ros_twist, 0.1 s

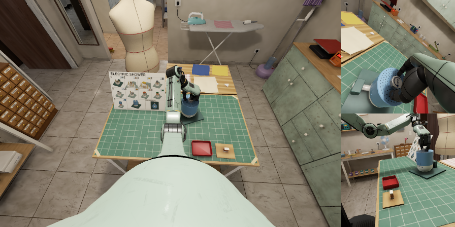R 733 -108 1050, 0 0 -100, 5 -100 0, 34, tips 20 20 148, 20 93 150, 8 53 90, -14 48 80. Camera 103 3 1750, 58 3 -81, 5 -100 0

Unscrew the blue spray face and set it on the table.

twist: {linear: {x: 0.000, y: 0.000, z: 0.000}, angular: {x: 0.00, y: 0.00, z: 0.00}}
gripper: {position: 0.026}
thumb: {thumb_x: 0.000, thumb_y: 0.000, thumb_z: 0.000}
index: {index_x: 0.000, index_y: 0.000, index_z: 0.000}
middle: {middle_x: 0.000, middle_y: 0.000, middle_z: 0.000}
ring: {ring_x: 0.000, ring_y: 0.000, ring_z: 0.000}
